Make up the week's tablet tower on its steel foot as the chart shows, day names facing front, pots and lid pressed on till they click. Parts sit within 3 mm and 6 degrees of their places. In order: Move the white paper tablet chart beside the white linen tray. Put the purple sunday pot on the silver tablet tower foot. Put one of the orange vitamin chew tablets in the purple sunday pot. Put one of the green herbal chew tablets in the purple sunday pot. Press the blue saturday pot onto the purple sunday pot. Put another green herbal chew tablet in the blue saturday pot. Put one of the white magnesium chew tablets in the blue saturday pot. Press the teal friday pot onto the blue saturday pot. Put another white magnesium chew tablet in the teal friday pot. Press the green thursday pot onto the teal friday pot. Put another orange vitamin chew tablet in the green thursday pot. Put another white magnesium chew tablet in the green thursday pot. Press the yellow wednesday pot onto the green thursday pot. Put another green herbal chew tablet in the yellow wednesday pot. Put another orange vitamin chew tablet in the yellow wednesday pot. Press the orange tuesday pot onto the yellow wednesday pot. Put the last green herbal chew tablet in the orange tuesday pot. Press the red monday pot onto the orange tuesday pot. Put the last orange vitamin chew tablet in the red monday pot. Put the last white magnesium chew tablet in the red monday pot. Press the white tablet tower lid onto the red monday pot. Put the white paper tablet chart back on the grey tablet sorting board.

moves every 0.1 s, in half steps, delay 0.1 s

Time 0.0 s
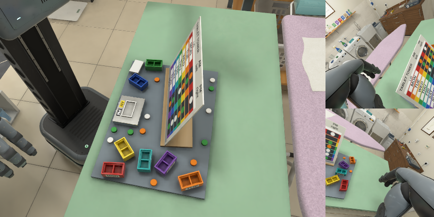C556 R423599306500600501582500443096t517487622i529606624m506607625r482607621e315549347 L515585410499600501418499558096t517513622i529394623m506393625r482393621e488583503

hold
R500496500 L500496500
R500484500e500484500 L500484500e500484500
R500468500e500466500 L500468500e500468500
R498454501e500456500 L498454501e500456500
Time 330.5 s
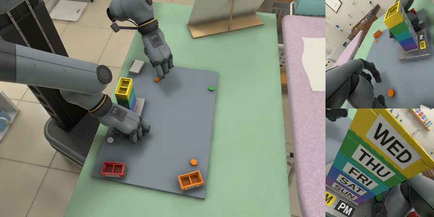C556 R467666342498600491596500471014t517525607i526568608m506544575r487540567e399548322 L488656395508600505453500588015t517476607i526432609m506456575r487459567e468616504

R497474499511500498500
R498452497512500497500
R499438498511500496500
R500446500
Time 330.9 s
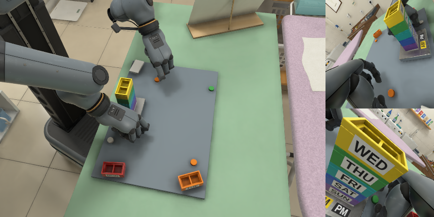C556 R467661342499600497596500471015t517524608i526568609m506544575r487540567e395544321 L489656394508600505453500588015t517476607i526432609m506456575r487459567e468616504

R498464501
R501482502e501478506
R503494501501500502500e506488506
R502500499e504496502
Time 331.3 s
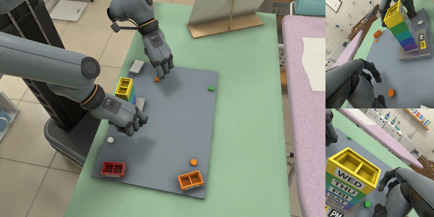C556 R467653342500600500596500471015t517524608i526568609m506544575r487540567e392537321 L488656394508600505453500588015t517476607i526432609m506456575r487459567e468616504

hold
R498502501
R499518503496500500500
R499534503492500502500
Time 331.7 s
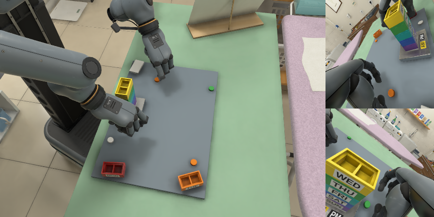C556 R467653342500600500596500471015t517524608i526568609m506544575r487540567e392537321 L488656394508600505453500588015t517476607i526432609m506456575r487459567e468616504

R499548503490500503500
R501554502490500503500
R500544500491500501500
R498530501
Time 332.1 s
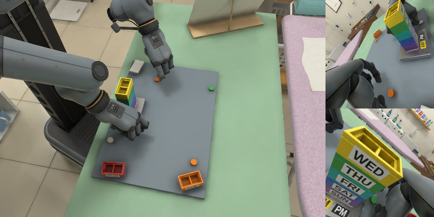C556 R467662342497600494596501471015t517524608i526568609m506544575r487540567e398545322 L488656394508600505453500588015t517476607i526432609m506456575r487459567e468616504

R498518501497500499500
R500514500
hold
hold
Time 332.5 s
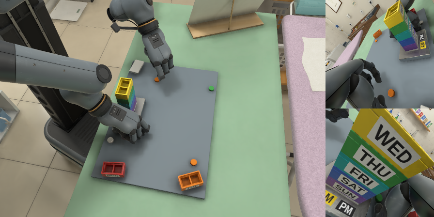C556 R467666342498600491596499472014t517525607i526568609m506544575r487540567e399549322 L488656394508600505453500588015t517476607i526432609m506456575r487459567e468616504

hold
R497494499507500500500
R496476498512500500500
R500452496512500497500
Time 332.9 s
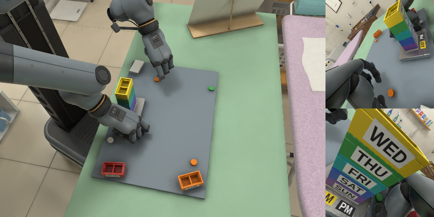C556 R467665342498600494596500471015t517525608i526568609m506544575r487540567e398548321 L488656394508600505453500588015t517476607i526432609m506456575r487459567e468616504

R500438500510500497500
R500444500506500499500e482452506
R498462501
R503482501
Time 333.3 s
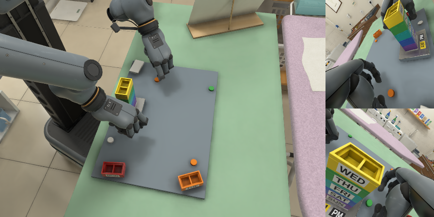C556 R467654342500600500596500471015t517524608i526568609m506544575r487540567e393539321 L488656394508600505453500588015t517476607i526432609m506456575r487459567e468616504

hold
R500500500
hold
R498502501
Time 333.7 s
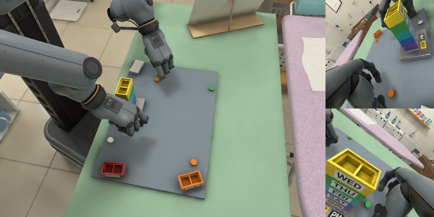C556 R467653342499600500596501471015t517524608i526568609m506544575r487540567e393537322 L488656394508600505453500588015t517476607i526432609m506456575r487459567e468616504

R500516500496500500500
R500534500491500501500
R499548503489500502500
R499554503489500502500
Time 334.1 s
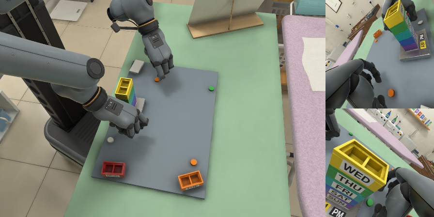C556 R467658342499600496596500471015t517524608i526568609m506544575r487540567e394540321 L488656394508600505453500588015t517476607i526432609m506456575r487459567e468616504

R500542500492500502500
R500528500494500501500
R500518500
R498514501
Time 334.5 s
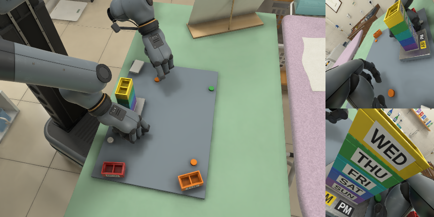C556 R467666342497600491596500472015t517524608i526568609m506544575r487540567e399547322 L488656394508600505453500588015t517476607i526432609m506456575r487459567e468616504

R498510501
hold
hold
R497494499507500500500
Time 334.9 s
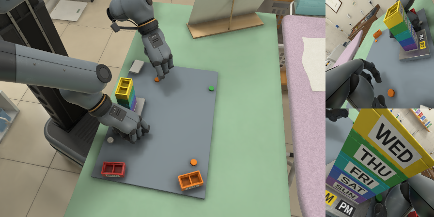C556 R467666342498600490596499471014t517525607i526568608m506544575r487540567e399548322 L488656394508600505453500588015t517476607i526432609m506456575r487459567e468616504

R497476499513500499500
R500452496512500497500
R499436498511500496500e476446503
R498444501508500498500e482452506
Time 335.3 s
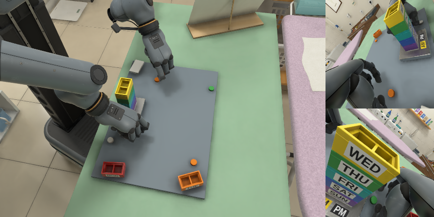C556 R467660342499600498596500471015t517524608i526568609m506544575r487540567e395544321 L488656394508600505453500588015t517476607i526432609m506456575r487459567e468616504

R501464502e489470504
R502484499
hold
hold
